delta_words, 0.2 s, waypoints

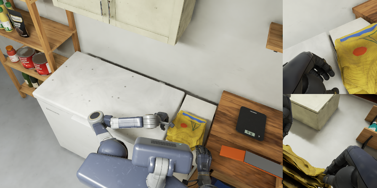R 382 1146 552, 3 37 93, 2 -93 37, 0, tips 15 41 125, 21 50 126, 4 51 127, -12 47 121, -28 49 109. L 200 1123 680, 27 96 -4, -34 5 -94, 25, tips 15 -27 124, 21 -67 125, 4 -67 126, -13 -68 122, -28 -69 109. Base. Camera 1211, 4 77 63, 100 -5 0

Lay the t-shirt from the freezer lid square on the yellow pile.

R left 6 tipaway 0t504534483i498482491m500489494r500501501l500500500 L right 1 up 1 tipaway 0 open 1t500500500i500501500m500499500r500499500l500500500 B500500500
